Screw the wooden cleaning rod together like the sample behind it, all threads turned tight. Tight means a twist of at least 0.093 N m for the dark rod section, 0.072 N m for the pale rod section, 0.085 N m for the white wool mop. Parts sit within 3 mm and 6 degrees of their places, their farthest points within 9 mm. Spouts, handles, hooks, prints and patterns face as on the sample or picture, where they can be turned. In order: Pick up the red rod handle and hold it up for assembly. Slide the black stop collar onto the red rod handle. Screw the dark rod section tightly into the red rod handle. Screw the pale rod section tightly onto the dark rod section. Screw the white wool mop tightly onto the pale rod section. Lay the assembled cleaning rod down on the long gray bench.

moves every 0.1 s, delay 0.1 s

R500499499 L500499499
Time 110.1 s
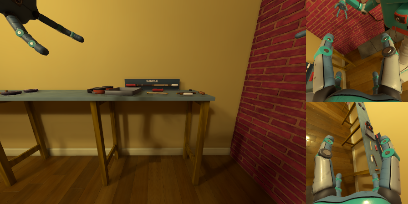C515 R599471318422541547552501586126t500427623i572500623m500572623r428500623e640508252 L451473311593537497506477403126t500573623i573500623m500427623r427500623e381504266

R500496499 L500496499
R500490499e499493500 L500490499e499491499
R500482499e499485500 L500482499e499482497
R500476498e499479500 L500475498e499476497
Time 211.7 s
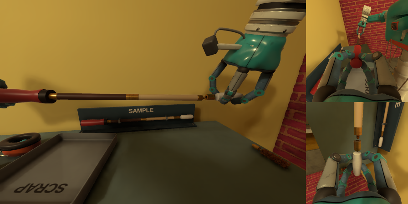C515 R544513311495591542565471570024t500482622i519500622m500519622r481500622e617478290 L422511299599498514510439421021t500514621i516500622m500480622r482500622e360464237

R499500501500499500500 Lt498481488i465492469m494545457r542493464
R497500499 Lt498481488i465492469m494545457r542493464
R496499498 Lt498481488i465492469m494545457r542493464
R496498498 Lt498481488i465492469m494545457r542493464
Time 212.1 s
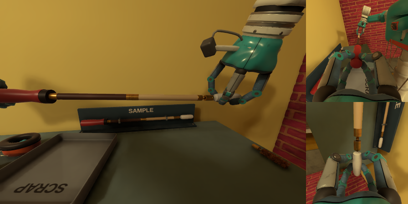C515 R543513311495591542564471571024t500482622i519500622m500519622r481500622e617479291 L422511299599498514510439421021t500514621i516500622m500480622r482500622e360464237

R497498499 Lt498481488i465492469m494545457r542493464
R497499499 Lt498481488i465492469m494545457r542493464
Lt498481488i465492469m494545457r542493464
Lt498481487i465492469m494545457r542493464
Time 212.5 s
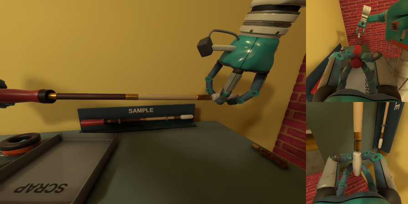C515 R542513311495591542565471571024t500482622i519500622m500519622r481500622e615479292 L422511299599498514510439421021t500514621i516500622m500480622r482500622e360464237

Lt498481487i465492469m494545457r542493464
Lt498481487i465492468m494545457r542493464
Lt498481487i465492468m494545457r542493464
R499499499499500500500 L501498499509500500500t498481488i465492469m494545457r542493464
L502498499522499502500t498481488i465492469m494545457r542493464
R499498499498499500500 L502499498537499505500t498481487i465492468m494545457r542493464
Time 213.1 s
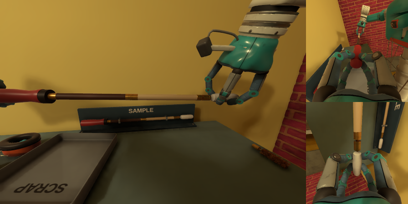C515 R541513311495591541565472571024t500482622i519500622m500519622r481500622e615479292 L422511299599498514510447416021t500514621i516500622m500480622r482500622e360465237

R499496500496499499500 L502499498550499507500t498481487i465492468m494545457r542493464
R499495502496499499500 L502499498556499507500t498481488i465492469m494545457r542493464
R498495504496498499500 L501500499557498507500t498481488i465492469m494545457r542493464
R498494505496498498500 L501500499558498508500t498481488i465492469m494545457r542493464e498505496
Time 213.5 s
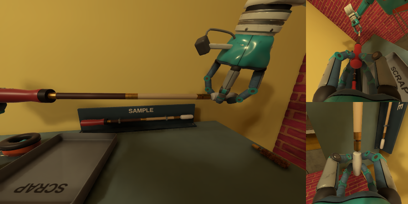C515 R541512312495593536564475573024t500482622i519500622m500519622r481500622e615478292 L422511299599498514514516402021t500514621i515500621m500480623r482500622e358468234

R498492505496498498500 L502500499558498508500t498481488i465492469m494545457r542493464
R498492506496498498500 L502499500558498508500t498481488i465492470m494545457r542493464
R498492506496498498500e497491503 L501500500557498508500t498481488i466492470m494545457r542493464
R498493505496498498500e497488502 L501500500557498509500t498481488i466492470m494545457r542493463
